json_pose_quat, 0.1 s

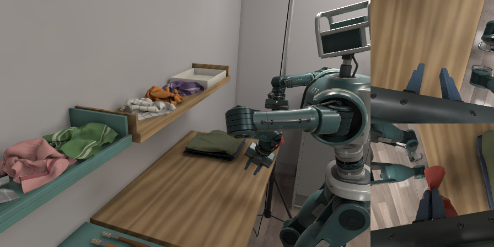R 282 -258 994, -5 32 -95, 100 -4 -7, 4. L 323 77 887, 35 -25 -90, -93 1 -37, 31. Base. Camera 119 1266 1509, 37 -87 -33, -92 -40 1
{"right": {"position": [0.282, -0.258, 0.994], "rotation": [0.135, -0.716, -0.678, -0.093], "gripper": 0.004}, "left": {"position": [0.323, 0.077, 0.887], "rotation": [0.044, -0.669, 0.709, -0.219], "gripper": 0.031}, "base": [0.000, 0.000, 0.000]}

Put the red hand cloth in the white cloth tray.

{"right": {"position": [0.266, -0.261, 0.968], "rotation": [0.142, -0.692, -0.702, -0.087], "gripper": 0.000}}
